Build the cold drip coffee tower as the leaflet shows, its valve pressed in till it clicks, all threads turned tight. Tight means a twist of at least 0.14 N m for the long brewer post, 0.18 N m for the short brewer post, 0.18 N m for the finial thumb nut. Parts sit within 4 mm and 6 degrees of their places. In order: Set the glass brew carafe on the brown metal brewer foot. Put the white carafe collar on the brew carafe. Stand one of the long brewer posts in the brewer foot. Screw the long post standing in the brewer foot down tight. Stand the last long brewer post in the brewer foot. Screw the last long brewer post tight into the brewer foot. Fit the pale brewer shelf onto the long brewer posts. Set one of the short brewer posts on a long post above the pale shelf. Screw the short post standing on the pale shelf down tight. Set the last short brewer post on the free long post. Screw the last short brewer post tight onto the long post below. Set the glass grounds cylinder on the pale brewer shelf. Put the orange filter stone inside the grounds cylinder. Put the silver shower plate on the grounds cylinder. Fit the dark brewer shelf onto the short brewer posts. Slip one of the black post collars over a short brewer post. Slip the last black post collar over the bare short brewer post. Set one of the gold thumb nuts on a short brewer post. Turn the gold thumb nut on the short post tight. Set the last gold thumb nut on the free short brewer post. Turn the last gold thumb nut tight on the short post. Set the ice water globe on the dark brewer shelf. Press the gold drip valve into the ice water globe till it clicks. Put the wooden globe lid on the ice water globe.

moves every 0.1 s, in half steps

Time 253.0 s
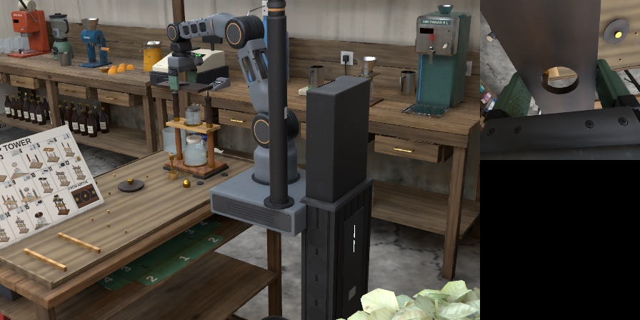C520 R445618770500600500440500420083e502562708

R506500531
R512502553
R515506567
R514508565
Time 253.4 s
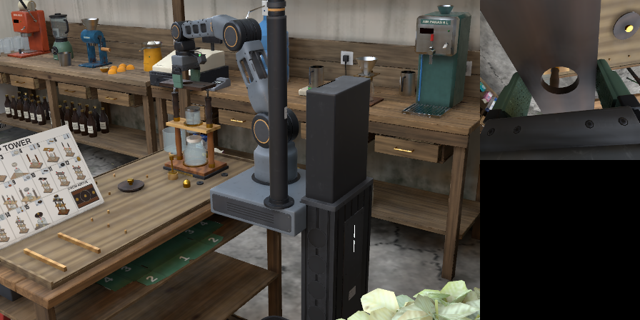C520 R448619781500600499440500420083e500565714

R512508553501500503500
R509506534
R505506519
R501510509
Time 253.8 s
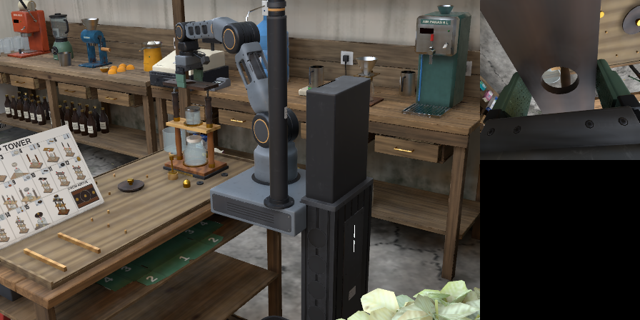C520 R449621788499600500440499420083e498568719

R499512502
R500510500
R501510498
hold
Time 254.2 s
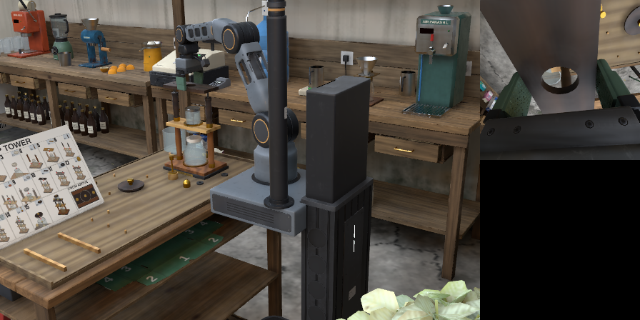C520 R449624788499600500440499420083e498568719

hold
hold
hold
R500508500
R500518500
